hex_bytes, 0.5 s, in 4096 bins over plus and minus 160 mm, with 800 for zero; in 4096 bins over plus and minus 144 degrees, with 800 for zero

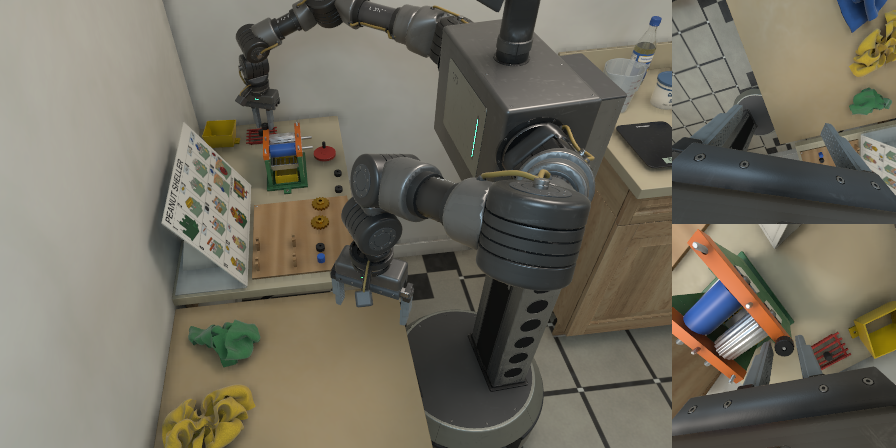R -280 915 1399, 0 100 0, -95 0 31, 32. L 22 745 545, -1 100 0, -92 0 40, 110. Base. Camera 1059, -4 70 71, 100 6 0

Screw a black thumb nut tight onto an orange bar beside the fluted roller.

8018058038007FFA77FF9800800800800800800000800800800
